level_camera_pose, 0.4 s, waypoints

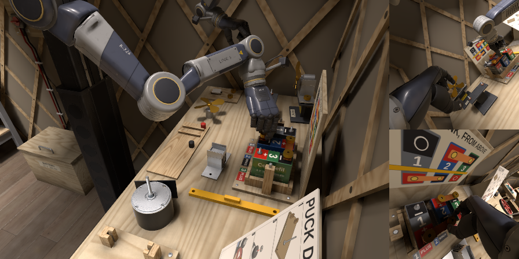R 180 441 600, 1 100 0, 25 0 -97, 10, tips 15 29 124, 15 64 124, 7 45 63, -10 43 56, -22 42 51. L 167 314 981, 36 85 -37, -59 52 61, 31, tips 15 -15 125, 15 -78 125, 6 -43 74, -10 -41 66, -22 -39 59. Base. Camera 574, -3 57 82, 100 5 0
R545610400501600500525500403010t500500500i500500500m500500500r500500500l500500500 L542578495536585463441552561031t500500500i500500500m500500500r500500500l500500500 B500500500

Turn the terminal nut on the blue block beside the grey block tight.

R545610400500600500471500404000t502513497i502491498l501499501 L542578495536585463441552561030t500501500m500499499r500500499l500500499
